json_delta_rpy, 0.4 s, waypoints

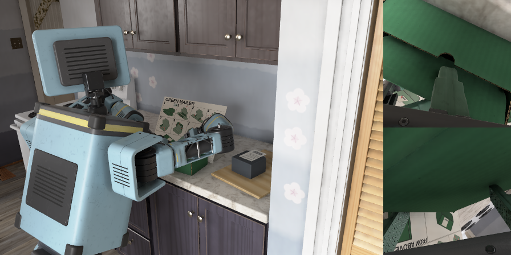R 591 -14 93, -11 74 -66, -83 29 47, 103. L 489 4 90, 70 -17 -69, -1 97 -25, 0. Base. Camera -639 -954 765, 76 55 -35, 58 -81 -3

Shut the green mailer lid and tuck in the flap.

{"right": {"position": {"x": -3.2, "y": 1.1, "z": -13.7}, "rotation": {"roll": -4.7, "pitch": -3.5, "yaw": 2.5}}, "left": {"position": {"x": -36.4, "y": 21.2, "z": 27.1}, "rotation": {"roll": 5.2, "pitch": 0.5, "yaw": -4.0}, "grip": 0.31}, "base": {"forward": -0.1, "left": 0.0, "turn_left": 0.0}}
